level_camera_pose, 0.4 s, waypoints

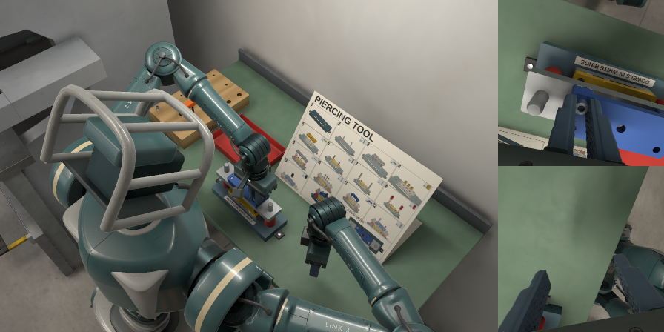R 143 1007 473, 1 100 0, -31 0 -95, 66. L -5 1032 669, 0 100 1, -73 0 69, 12. Base. Camera 1160, -2 80 60, 100 2 0
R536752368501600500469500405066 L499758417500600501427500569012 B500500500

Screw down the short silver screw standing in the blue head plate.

L499758417501600500506499600000
